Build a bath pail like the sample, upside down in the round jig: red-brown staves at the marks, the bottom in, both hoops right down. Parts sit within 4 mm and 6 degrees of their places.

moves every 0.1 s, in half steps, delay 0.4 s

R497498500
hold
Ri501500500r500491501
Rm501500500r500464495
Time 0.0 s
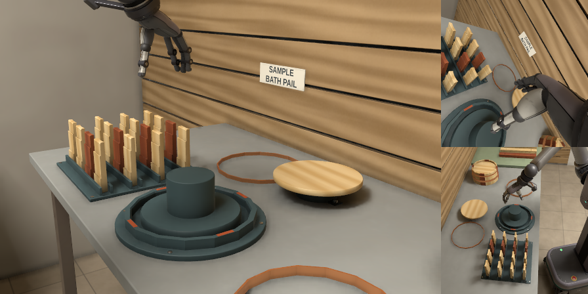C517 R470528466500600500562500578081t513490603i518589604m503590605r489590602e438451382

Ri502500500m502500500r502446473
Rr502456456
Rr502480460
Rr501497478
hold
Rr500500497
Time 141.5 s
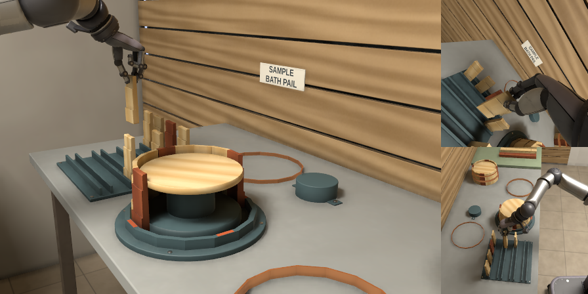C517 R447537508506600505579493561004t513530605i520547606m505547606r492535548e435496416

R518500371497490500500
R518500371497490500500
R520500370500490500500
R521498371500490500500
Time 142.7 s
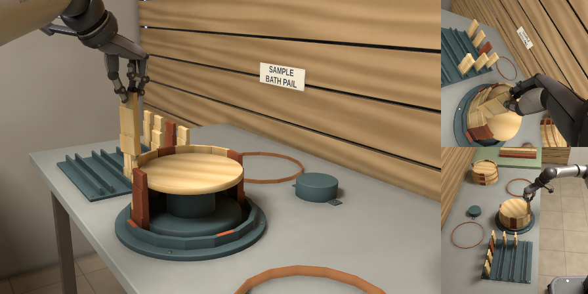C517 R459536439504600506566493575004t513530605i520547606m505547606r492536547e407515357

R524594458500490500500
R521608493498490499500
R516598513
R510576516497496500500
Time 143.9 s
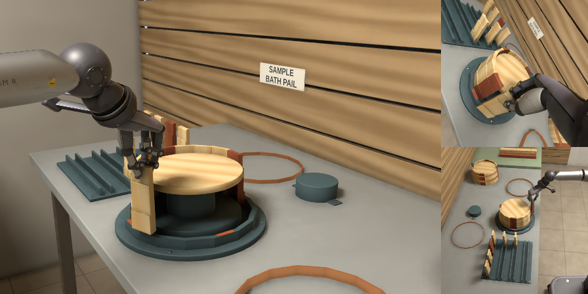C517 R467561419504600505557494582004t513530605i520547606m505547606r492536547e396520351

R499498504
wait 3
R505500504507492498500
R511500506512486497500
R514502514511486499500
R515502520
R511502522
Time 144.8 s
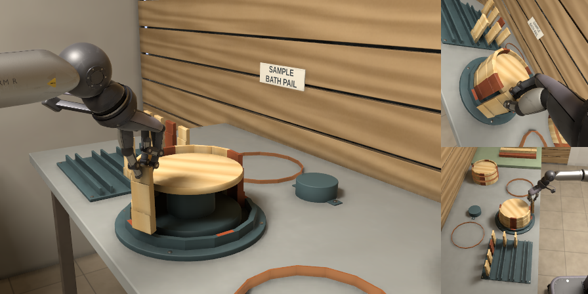C517 R467561420504600505557493582004t513530605i520547606m505547606r492536547e396520352

R505502517500502500500
R501502511
R499502507500504500500
hold
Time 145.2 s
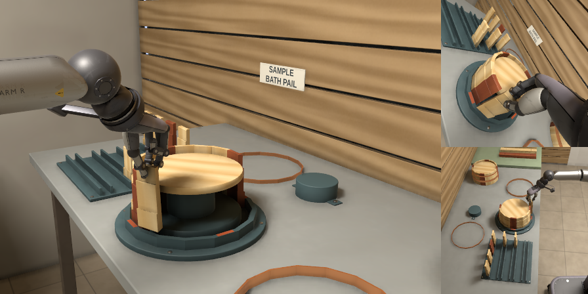C517 R470562422504599511551488585004t513530605i520547606m505547606r492536547e399520353

hold
hold
R497502500498500499500m500494498
R498506499
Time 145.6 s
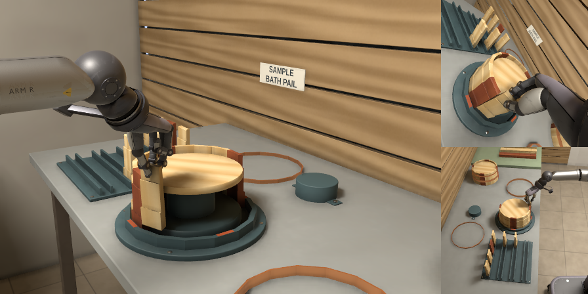C517 R470563424504599511552488585004t513530605i520547606m505547606r492536547e400519353

R498512499
R499514502497502500500
R501512506496502502500
R500508510493502505500
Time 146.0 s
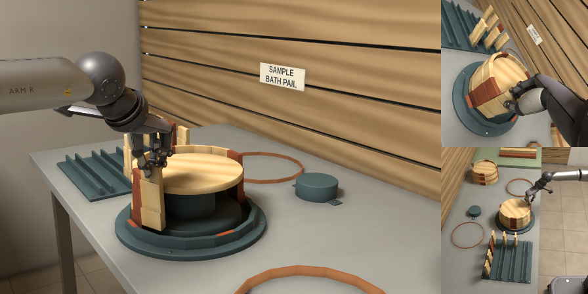C517 R470563424504599511552488584004t513530605i520547606m506547606r492536547e399519353

R501504508495502503500
hold
hold
hold
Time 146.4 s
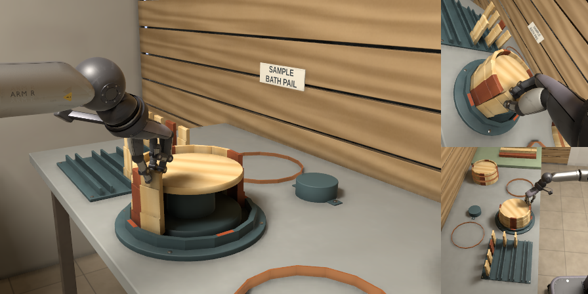C517 R470565424503600509553491584004t513530605i520547606m506547606r492536547e400519354

R499504502t500509497i499495498m499495498
R499508502500500503500t500503499i500498499m500498499
R499508502t500499500i500501500m500501500
Rt500498500i500503500m500502500
Rt500497500i500504500m500504500
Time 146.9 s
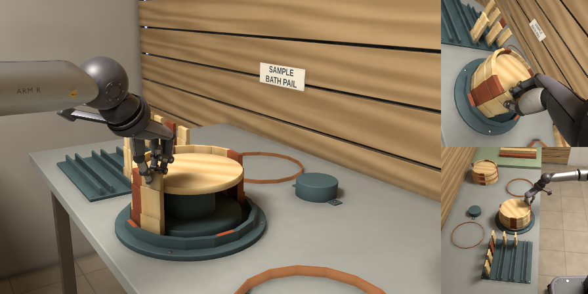C517 R470566424503600508554492584004t513530605i520547606m506547606r492536547e401518354

R499496502t500496500i500505500m500505500
R499474504500502500500t500495500i500507500m500510500r500499504
R499452514500504500500t500497500i500505500m500506500r500498505
R494452552500508500500r500498506
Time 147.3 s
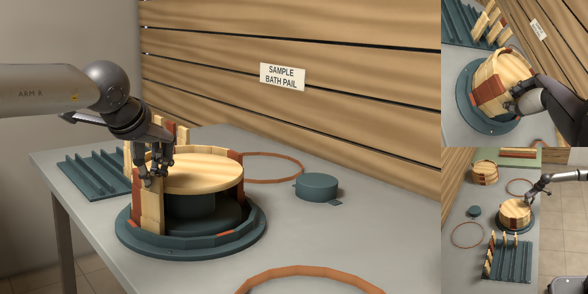C517 R470567424501600508554493584009t513527605i520549606m506548606r492536547e402518354

R489466591498510499500r500499505
R487484622498512499500m500499499
R485492634498514499500
R485498637500514500500
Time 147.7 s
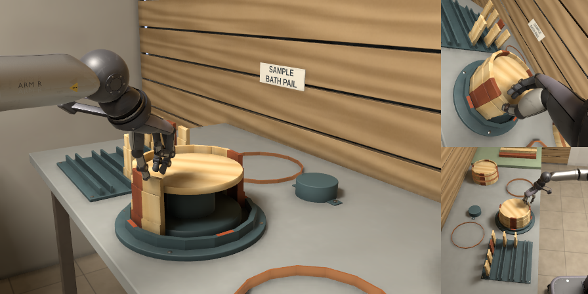C517 R470561427501600508556493583020t512523605i520556606m506556606r492534552e403517355

R482498637501514498500
R482498637501514498500
R482500637501514498500
R485500637500514500500e568468613
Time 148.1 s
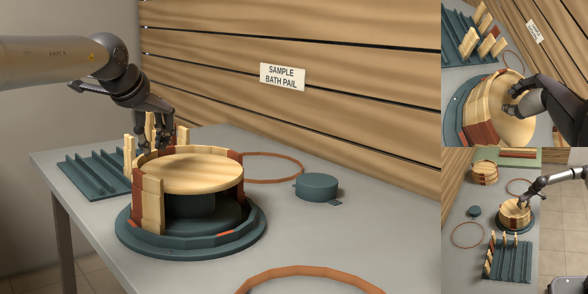C517 R468559449502600506562494578020t512523605i520556606m506555605r492534555e415512364

R485498637500516500500e559476619
R484498636501516498500
R482498637501514498500
R482498637500514497500
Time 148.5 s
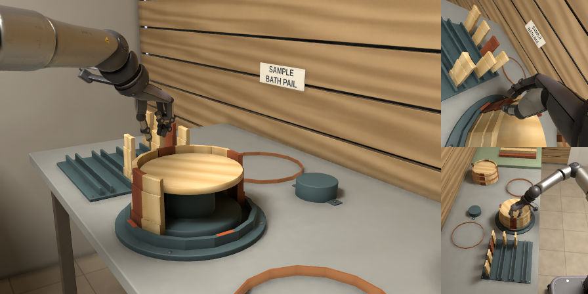C517 R465559473503600506568493573020t512523605i520556606m506555605r492534555e428505381

R482498637498514499500
R482498637500514500500e503496643
R482498634500514500500e491504639
R482498634501514498500e480514640
